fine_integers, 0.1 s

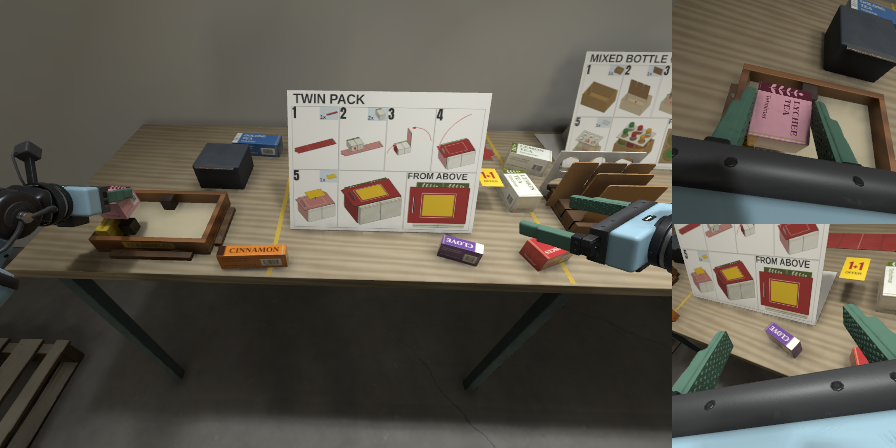R 503 -335 200, 79 43 -44, 48 -88 0, 110. L 648 461 121, 84 -5 -55, -5 -100 1, 54. Base. Head 0 46. Camera 167 0 528, 70 0 -72, 0 -100 0
50288,-33535,20023,-23854,-6059,-14930,11000,64808,46136,12088,27324,-569,14785,5377,0,0,0,6,8019

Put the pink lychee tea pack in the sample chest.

50266,-33545,20033,-23849,-6061,-14935,11000,64952,46490,11969,27305,-366,14924,5176,4,-7,-1,-15,8022
